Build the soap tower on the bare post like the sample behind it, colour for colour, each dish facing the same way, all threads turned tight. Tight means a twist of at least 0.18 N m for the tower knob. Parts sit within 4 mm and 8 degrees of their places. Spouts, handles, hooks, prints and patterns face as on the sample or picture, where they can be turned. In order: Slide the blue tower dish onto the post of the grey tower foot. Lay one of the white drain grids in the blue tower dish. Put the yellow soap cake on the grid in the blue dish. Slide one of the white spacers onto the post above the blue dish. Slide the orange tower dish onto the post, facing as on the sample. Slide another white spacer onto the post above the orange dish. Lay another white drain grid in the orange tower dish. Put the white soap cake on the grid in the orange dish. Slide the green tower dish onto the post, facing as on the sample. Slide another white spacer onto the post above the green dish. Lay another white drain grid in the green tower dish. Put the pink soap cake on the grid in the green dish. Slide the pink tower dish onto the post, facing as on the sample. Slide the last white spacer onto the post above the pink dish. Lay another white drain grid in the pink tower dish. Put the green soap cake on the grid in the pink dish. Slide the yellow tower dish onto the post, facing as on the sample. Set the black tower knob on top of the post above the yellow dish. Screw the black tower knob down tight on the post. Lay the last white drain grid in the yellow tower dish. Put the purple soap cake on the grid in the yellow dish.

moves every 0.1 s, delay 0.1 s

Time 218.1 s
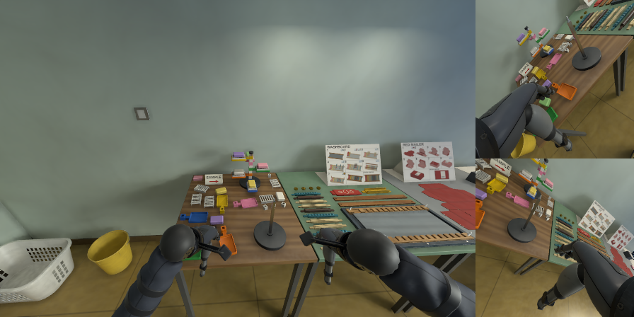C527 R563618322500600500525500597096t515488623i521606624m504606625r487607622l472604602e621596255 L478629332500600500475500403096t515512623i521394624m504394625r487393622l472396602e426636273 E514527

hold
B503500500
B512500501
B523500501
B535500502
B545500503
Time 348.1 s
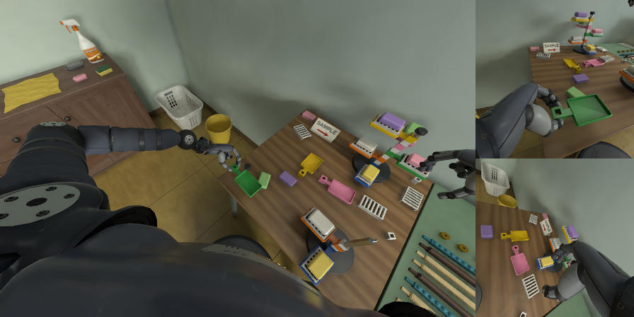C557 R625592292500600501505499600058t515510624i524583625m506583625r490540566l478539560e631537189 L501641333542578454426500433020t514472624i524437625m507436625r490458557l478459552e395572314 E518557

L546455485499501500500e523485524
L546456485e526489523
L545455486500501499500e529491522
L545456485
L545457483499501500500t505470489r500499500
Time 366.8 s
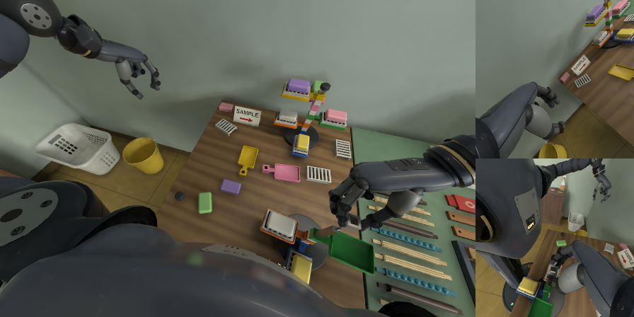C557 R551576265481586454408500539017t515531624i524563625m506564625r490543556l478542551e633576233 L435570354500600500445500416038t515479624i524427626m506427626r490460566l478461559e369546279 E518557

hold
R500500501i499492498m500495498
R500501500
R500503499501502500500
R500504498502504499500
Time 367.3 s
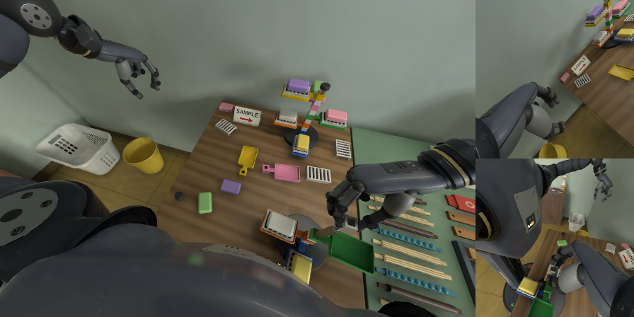C557 R551576265480586454408500540017t514531624i523563625m507564624r490543556l478542551e633576231 L435570354500600500445500416038t515479624i524427626m506427626r490460566l478461559e369546279 E518557

R500508497502504499500
R500512498
R500514499
R500516501
R500521500
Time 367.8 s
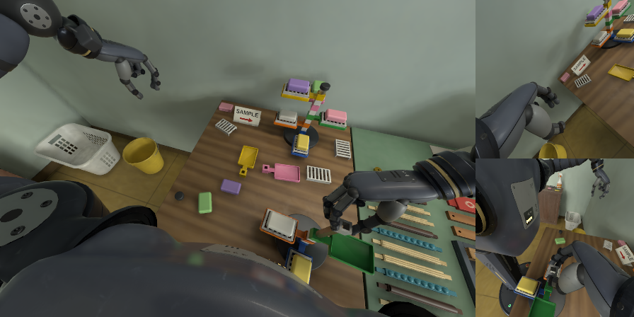C557 R551582264479588456410500543017t514531624i523563625m507564624r490543556l478542551e634576225 L435570354500600500445500416038t515479624i524427626m506427626r490460566l478461559e369546279 E518557

R500527500
R500534500
R500538500
R500532500
R500523500t502516495i499491497m499493498
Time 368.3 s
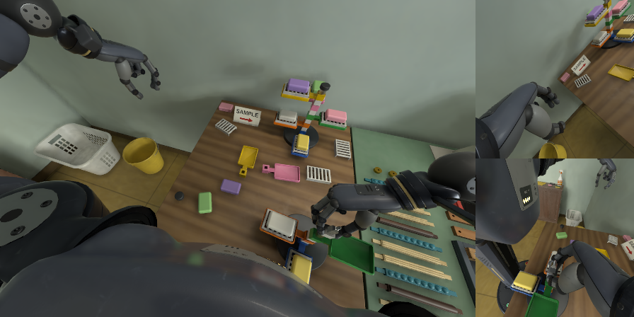C557 R551599264479587456410500543017t514531624i523563625m507564624r490543556l478542551e632580218 L435570354500600500445500416038t515479624i524427626m506427626r490460566l478461559e369546279 E518557

R500516500t502513496i499492497m499494498
R500511500
R500506500
hold
Rt501516495i498491497
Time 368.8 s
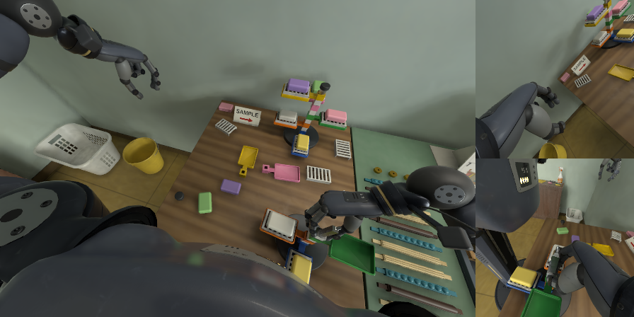C557 R551605264479587456410500543017t515531624i523563625m506564624r490543556l478542551e632581216 L435570354500600500445500416038t515479624i524427626m506427626r490460566l478461559e369546279 E518557

Rt501518494i498490497m500493497
R500500500t502520493i498489497m500492497
hold
Rt502520493
hold
Rt501517495i499491497m499493498
Rt500507498i500496499m500497499
Rt500499500i500501500m500501500
Rt500498500i500502500m500502500
Rt500498500i499502500m500502500
hold
R500499500t500499500i500502500m500502500
R502492504t500495500i501506500m500504500r500499504l500499503
